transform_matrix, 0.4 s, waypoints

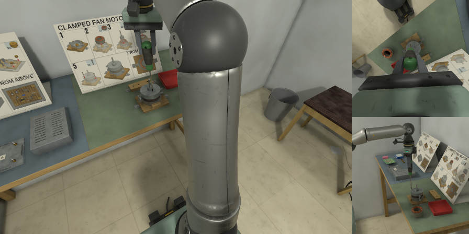R 534 -74 263, 0 0 -100, 48 88 0, 32. Base. Camera 2 112 540, 59 -33 -74, -48 -87 0
matrix: -0.877 0.481 -0.001 0.534 0.481 0.877 0.002 -0.074 0.001 0.002 -1.000 0.263; gripper: 0.032
base: 0.000 0.000 0.000

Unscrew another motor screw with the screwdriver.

matrix: -0.220 0.975 0.001 0.546 0.975 0.220 0.002 -0.058 0.002 0.001 -1.000 0.263; gripper: 0.024
